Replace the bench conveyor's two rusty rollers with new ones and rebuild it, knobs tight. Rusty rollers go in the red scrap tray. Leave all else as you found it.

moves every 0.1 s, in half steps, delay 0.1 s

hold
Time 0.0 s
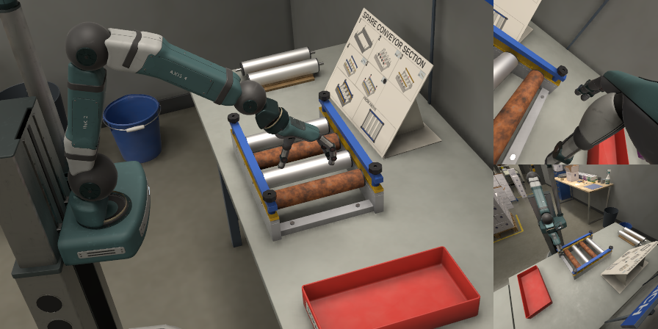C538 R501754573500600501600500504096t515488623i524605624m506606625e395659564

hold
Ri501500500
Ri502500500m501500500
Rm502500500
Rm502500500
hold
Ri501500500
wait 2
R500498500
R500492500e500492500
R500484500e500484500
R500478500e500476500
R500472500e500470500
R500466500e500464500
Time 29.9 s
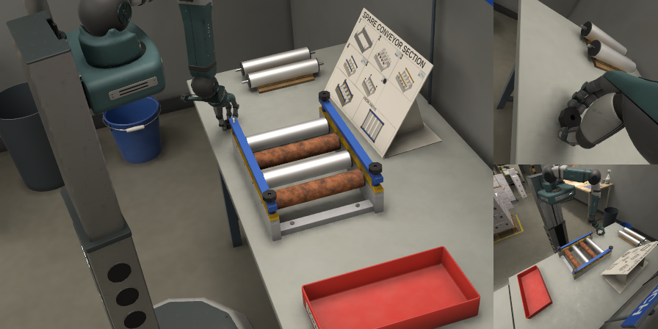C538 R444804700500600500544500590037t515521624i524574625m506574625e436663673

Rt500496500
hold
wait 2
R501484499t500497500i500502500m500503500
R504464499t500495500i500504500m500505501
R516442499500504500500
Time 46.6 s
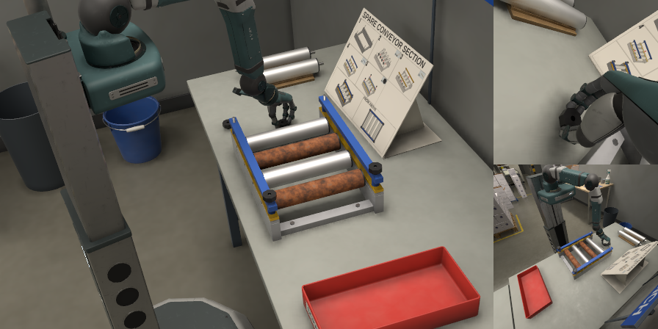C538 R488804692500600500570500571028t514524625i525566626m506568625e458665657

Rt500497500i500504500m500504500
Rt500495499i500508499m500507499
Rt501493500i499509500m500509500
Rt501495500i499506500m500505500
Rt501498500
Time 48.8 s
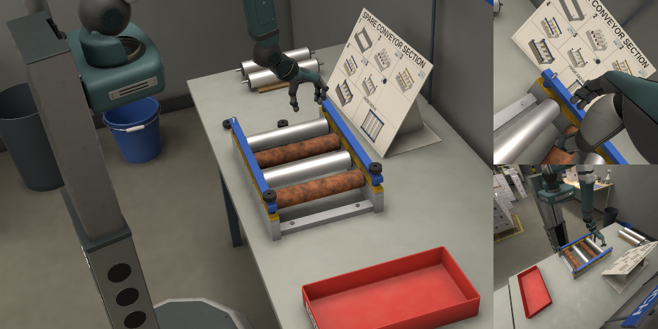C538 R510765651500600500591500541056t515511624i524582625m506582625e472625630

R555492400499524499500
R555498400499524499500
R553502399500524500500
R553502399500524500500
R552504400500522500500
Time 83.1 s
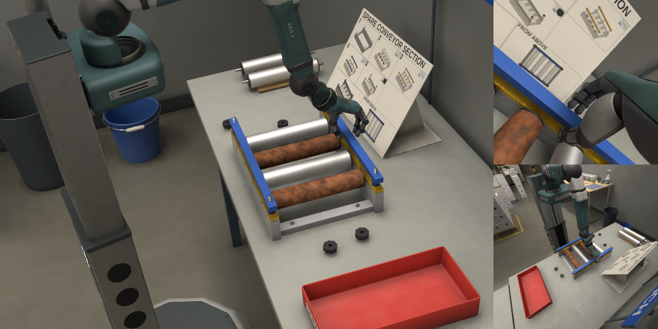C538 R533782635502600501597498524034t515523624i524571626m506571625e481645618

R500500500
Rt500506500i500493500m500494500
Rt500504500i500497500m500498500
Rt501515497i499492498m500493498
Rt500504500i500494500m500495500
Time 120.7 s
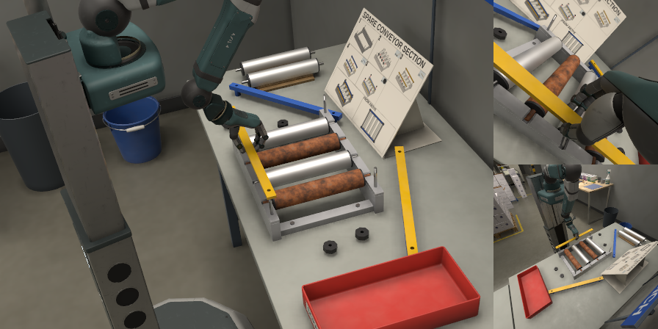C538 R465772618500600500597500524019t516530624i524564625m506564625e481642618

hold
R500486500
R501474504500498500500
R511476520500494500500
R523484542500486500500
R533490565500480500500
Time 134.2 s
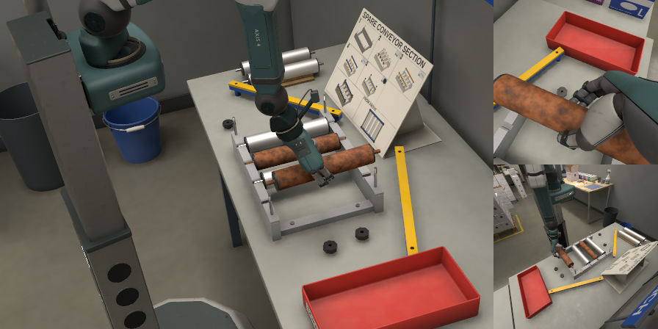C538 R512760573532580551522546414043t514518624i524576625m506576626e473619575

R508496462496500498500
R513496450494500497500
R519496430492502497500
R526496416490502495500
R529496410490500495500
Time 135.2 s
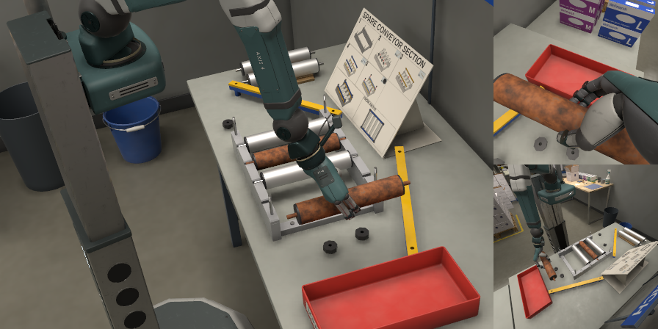C538 R523760541536584541523534409043t514518624i524576625m506576625e469624559

R519506441493500498500
R525518427493500498500
R527532417492500500500
R526546416492500500500
R523554422493500498500
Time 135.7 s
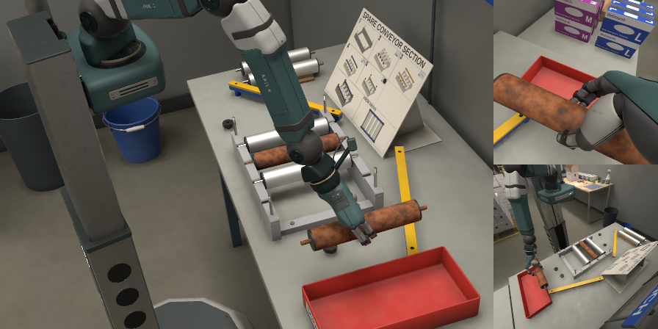C538 R530768522536586535523528407043t514518624i524576625m506576625e469637551

R515558431493502498500
R512556442493500498500
R509544456
R504528472
R501512486
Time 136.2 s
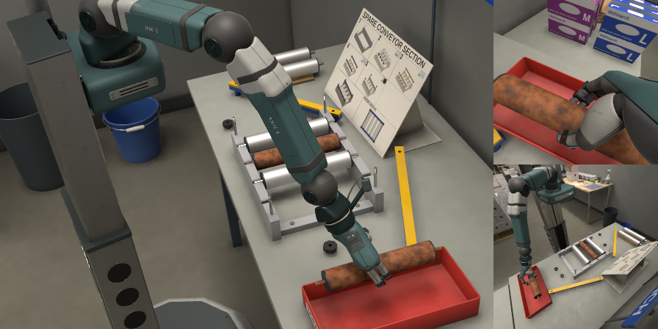C538 R534782508536588532523525406043t514518624i524576625m506576625e468656546

R497500494499500499500
hold
hold
R503510503
R507524507501500501500
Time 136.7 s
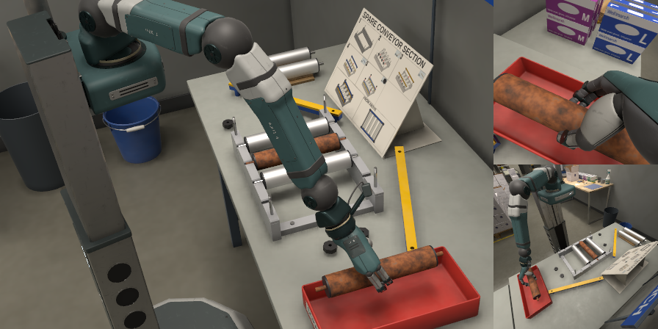C538 R535784507536588531523524406043t514518624i524576625m506576625e467658546

R510544510503500503500
R510554507503500503500
R504556504
R501546501
R499532501
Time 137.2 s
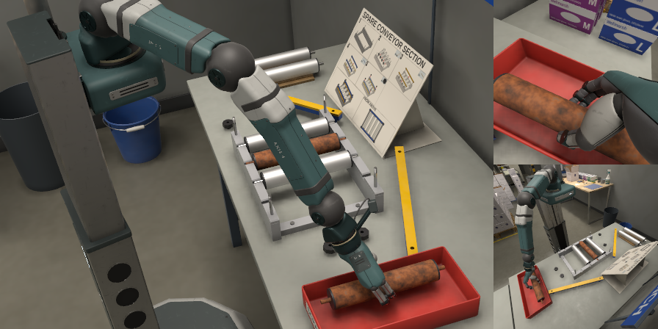C538 R536798509534588533523527406043t515518624i524576625m506576625e466674548

R497520500
R499508499
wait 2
R499500501t504525494i498487498m500487496
Rt501509499i499496500m500495499
Rt500499500i500501500m500501500
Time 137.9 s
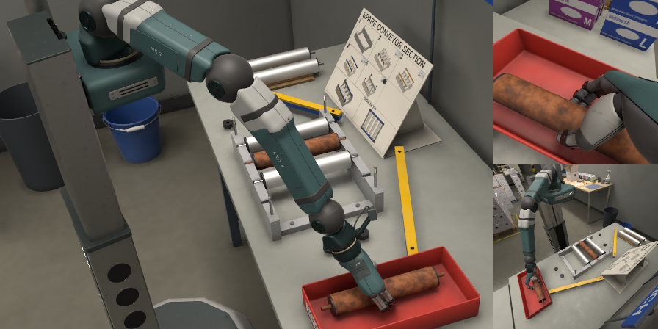C538 R536801509535588533523526406044t515518624i524577626m507576625e466678549

Rt500497500i500503500m500503500
Rt500495500i500505500m500505500
Rt500490500i500510500m500510500
R500500500t500492500i500507500m500507500
Rt500496500i500503500m500503500
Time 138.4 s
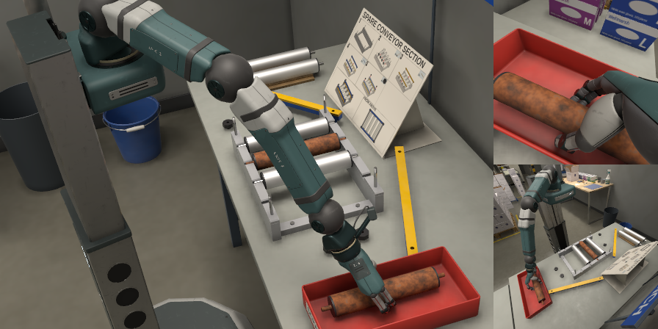C538 R536801509535588533523526406062t515508625i524586626m507585626e466678549

Ri500499500
R500490500t501501500
R500478500
R498470507500498500500
R495468518t500501500
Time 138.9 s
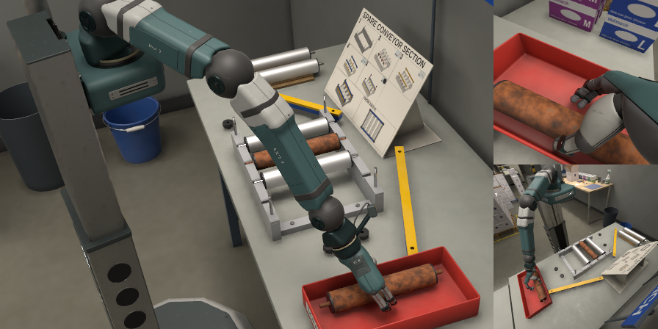C538 R536797510535588533524526406062t515508624i524585626m507585626e467673548

R495466527500498500500
R493466531501496501500
R493462534501496501500
R493458531500496500500
R496474520
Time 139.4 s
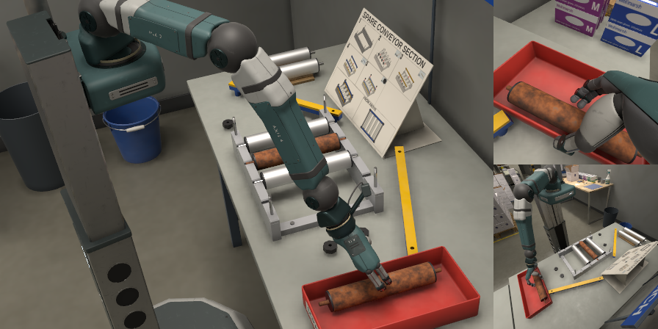C538 R534787517534588534526526407060t515510624i524585626m507585626e470658549

R500492508
hold
hold
hold
hold
R497478517500494503500t500499500
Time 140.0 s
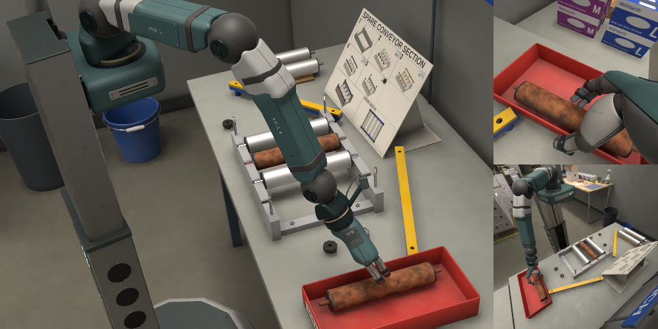C538 R534786518533588534527526407060t515510624i524585626m507585626e470657550

R493458534500488506500t500496500i500503500m500503500
R491460544498480510500
R488474549497474514500t500494500i500506500m500506500
R490480553495470515500
R489482556497468517500t500494500i500506500m500506500
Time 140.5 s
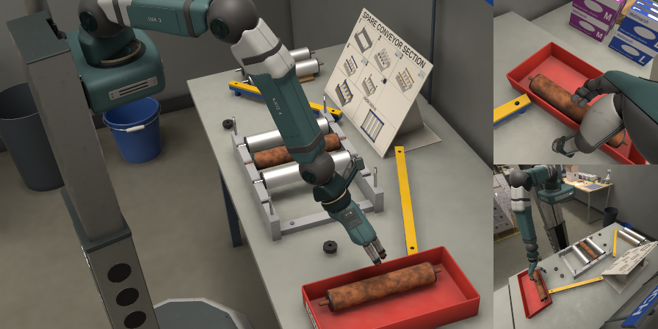C538 R531778528520591537540527412070t515505625i524589626m507589626e472644554

R488482558497466517500
R488482558497466517500t500494500i500505500m500505500
R489484556497466517500
R489486556498466515500t500495500i500504500m500505500
R489486556497466514500
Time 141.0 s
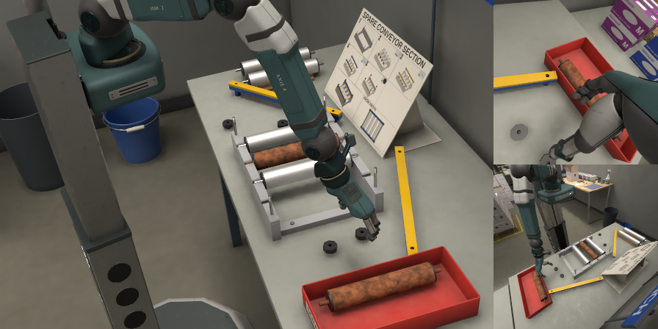C538 R526774543494593535561531427084t515497625i524596626m507596626e474636561

R489488556497466514500t500496500i500504500m500504500
R489490556498466515500t500498500
R488492555498466515500t500498500i500503500m500503500
R488492555498464513500
R488494555498464513500t500498500i500501500m500502500
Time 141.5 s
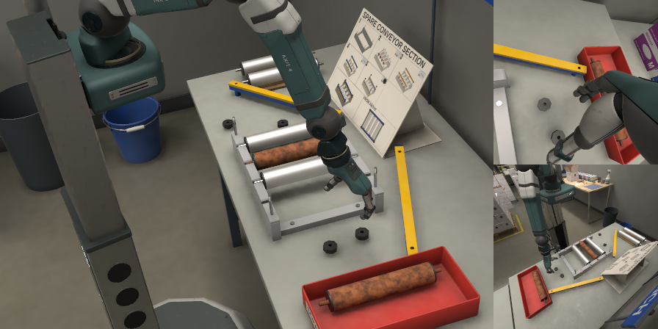C538 R522771557472592527577539450094t515493624i524602626m507601626e476632569

R490496553498466513500
R490496553500466511500t500498499i500502499m500502499
R488498552500464511500
R488498552500464511500
R488500552500466511500
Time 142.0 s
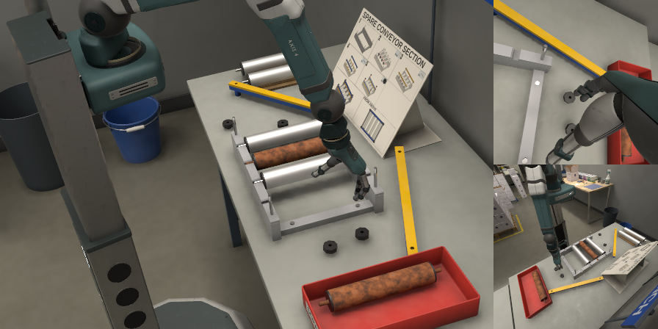C538 R518770571455588513585547477096t515490623i524603625m507603625e478631578

R488500552500466511500m500501500
R488500552500464511500t500499500
R487500550500464511500i500501500
R487500550501464510500
R487500550501466510500m500501500
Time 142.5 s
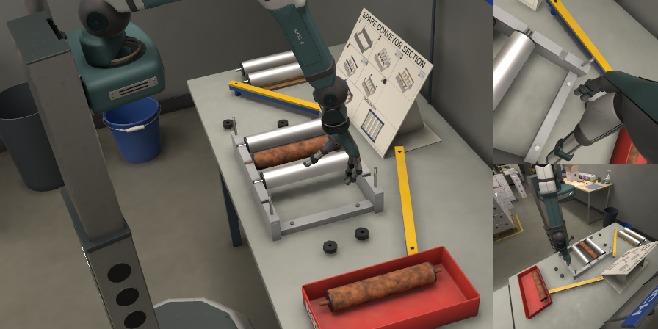C538 R514770584444583495583556506096t515489623i524605625m507604625e480631588

R486502549501466510500
R486502549501464510500t500499500
R486500549501464510500
R487500548501464510500i500501500
R487500548501464510500m500501500
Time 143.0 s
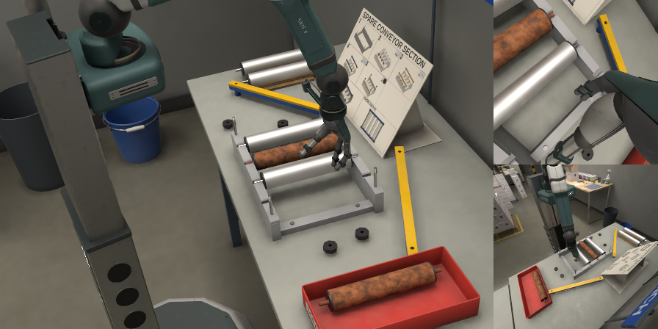C538 R510770597442578475571563533096t515488623i524605625m507605625e481632598

R487500548501464510500
R486498546501466510500
R484498548501466510500
R484500545501464510500
R484500545501464510500
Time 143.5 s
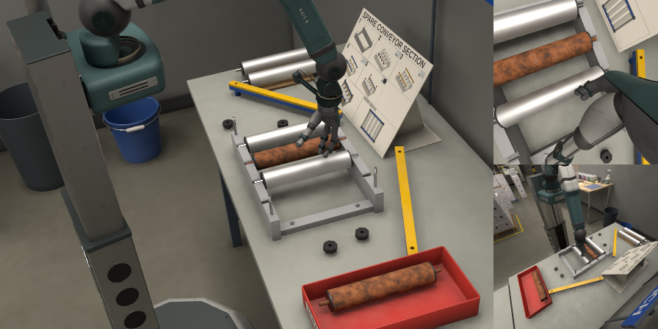C538 R506769610447573457549568554096t515488623i524604625m507606625e481634609

R484500545501466510500
R484498545502464511500
R486498546502464511500
R486498546502466511500
R486498543502466511500
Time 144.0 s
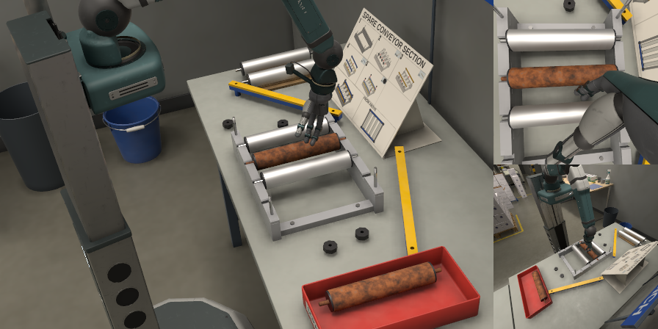C538 R502769622457569441521571568096t515488623i524604625m507606625e479637621

R484498542502464511500
R484498542504464510500
R484500542503468509500
R487508536501472510500
R491516528501478507500
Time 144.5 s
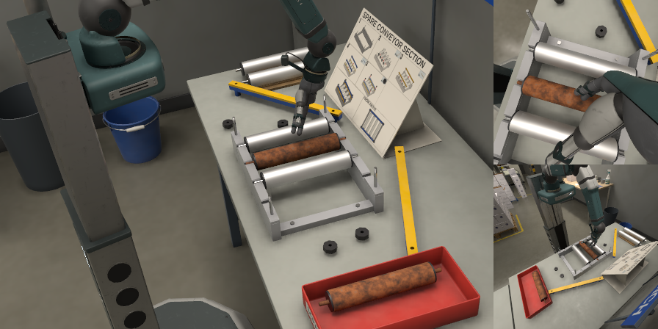C538 R498769634472567431491570571096t515488623i524604625m507606625e476640631

R495526515501486504500
R497530506500494503500
R499520501
R500508500
hold
